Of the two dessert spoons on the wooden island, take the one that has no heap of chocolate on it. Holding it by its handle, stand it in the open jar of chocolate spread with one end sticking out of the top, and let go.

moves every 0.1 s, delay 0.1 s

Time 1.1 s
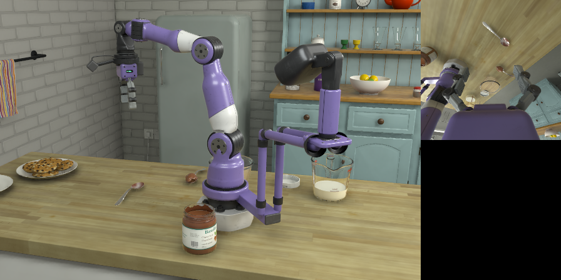C517 R445571565499600500460500592082

hold
R499506499500498500500
R496515497500496500493
R494518497499495499500
R495516497500496499500
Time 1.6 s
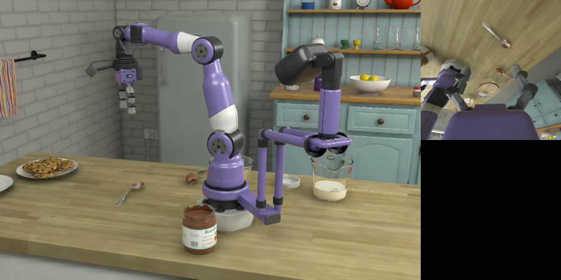C517 R443577564501600500455501589075

R497514498501496499500
R498513498502496499500
R498513498502496498500
R497514497502496498500
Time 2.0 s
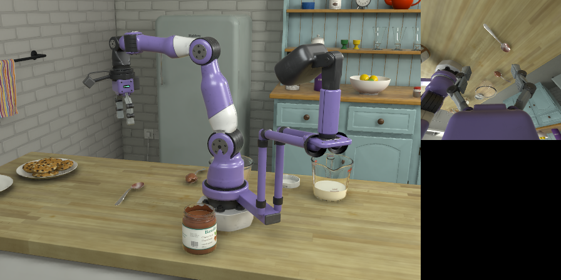C517 R442583563502600502450500586075

R497516497502496498492
R496525497505493497500
R494535496508488494484
R495538495510487492500
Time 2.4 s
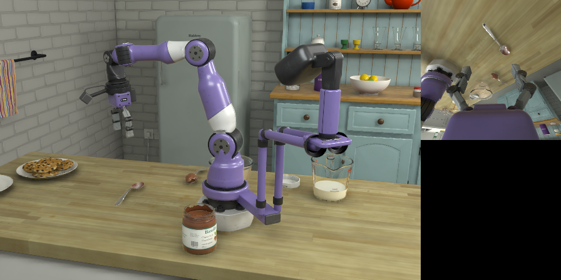C517 R440594561507599510440497580070

R496534496511487491481
R497529497512487491500
R497527497512488491492
R497526497512488491500
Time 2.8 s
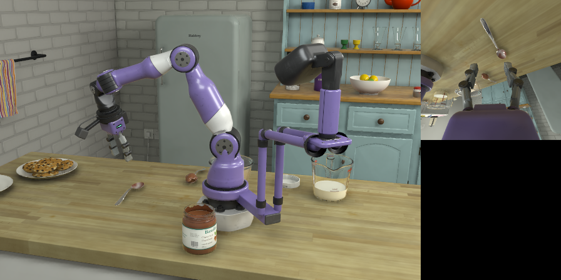C517 R439608560517594529425493566044

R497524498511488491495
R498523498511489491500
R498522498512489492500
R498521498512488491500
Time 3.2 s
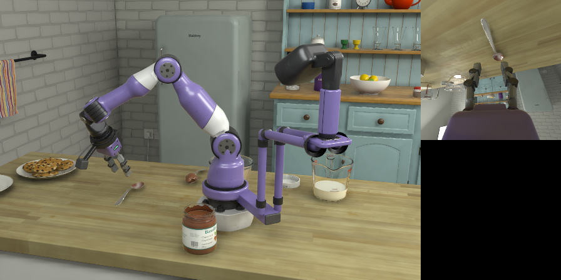C517 R438618559523584550414493551039

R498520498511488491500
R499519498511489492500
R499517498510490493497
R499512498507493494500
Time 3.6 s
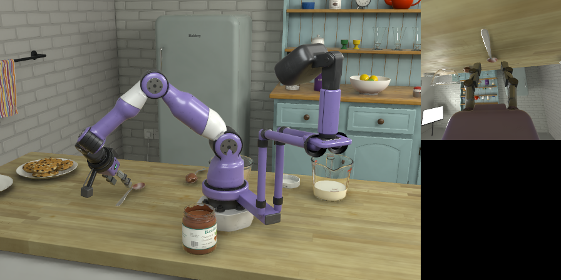C517 R437627558523571567406498534039

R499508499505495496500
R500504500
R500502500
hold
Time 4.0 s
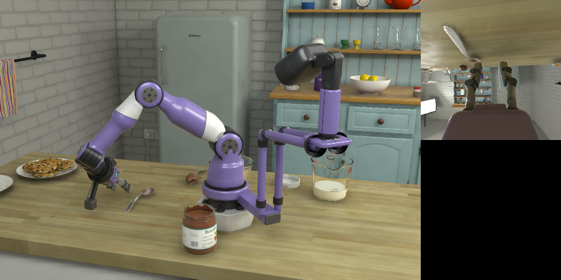C517 R437629558522567571405500530036

hold
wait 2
R504497494
R509495487500501500500
R513497480500503500500
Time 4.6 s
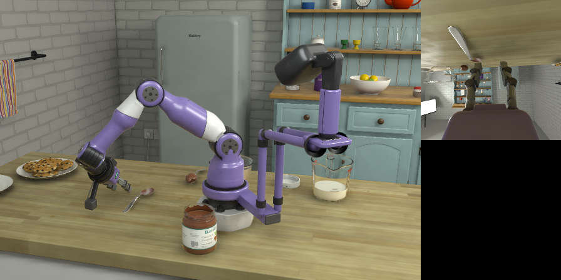C517 R439628554523567571405499531036

R516500476500503500500
R514503480500503499500
R509504487
R504503493
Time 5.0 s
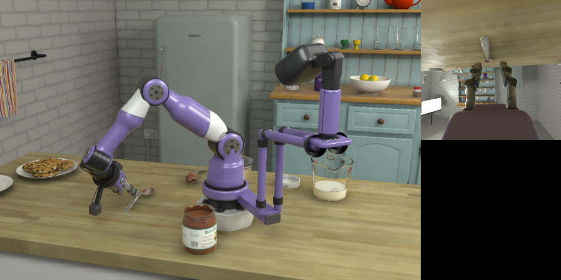C517 R444629546525567570406500534036

R502501498500501500500
hold
hold
R500505501
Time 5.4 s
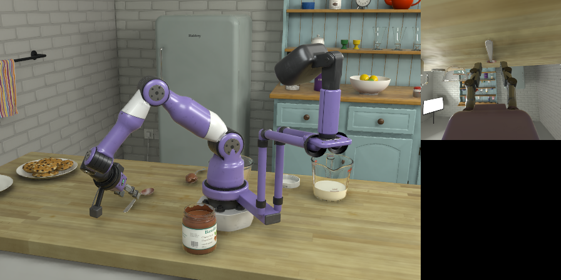C517 R445629546526567570406500535036

R501510502
R502511504
R502511505499499500500
R501509505
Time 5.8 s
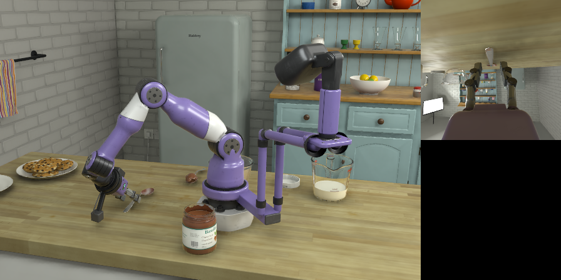C517 R445633548526567570406500534036

R501507504500500500500
R501504503
hold
hold
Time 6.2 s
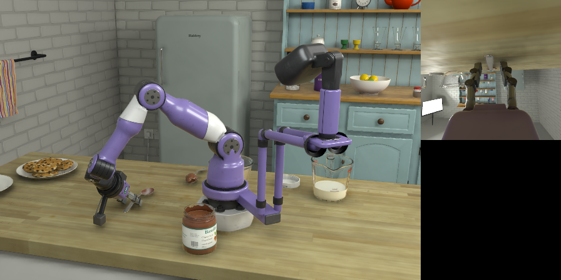C517 R446635549526567570406500534036

R500500500500500500464
hold
hold
hold
hold
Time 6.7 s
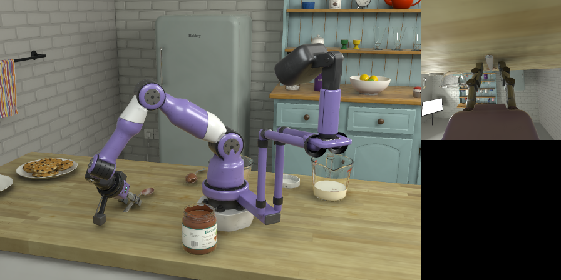C517 R446635549526567570406500534012

hold
hold
hold
R502492496498498499500
R505484491496496498500
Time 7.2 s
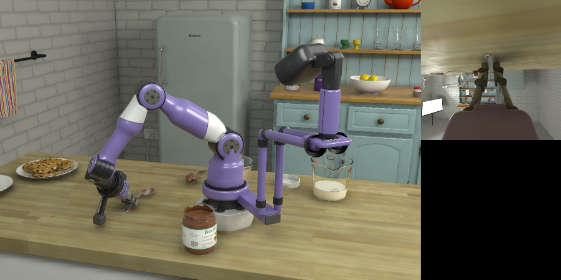C517 R446634549525568569406501533009

R509475485494494498500
R514469480493491497500
R518466476491489496500
R521466473489489496500
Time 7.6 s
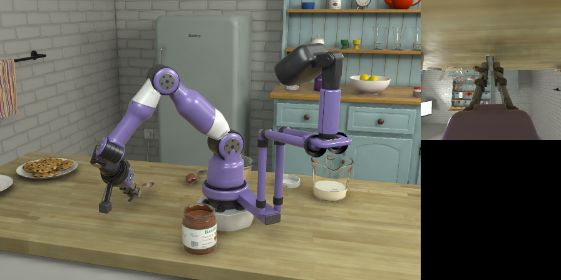C517 R451623542520573565403506522009

R523470472487489496500
R523475472487489495500
R523479471487489495500
R523482471486490496500
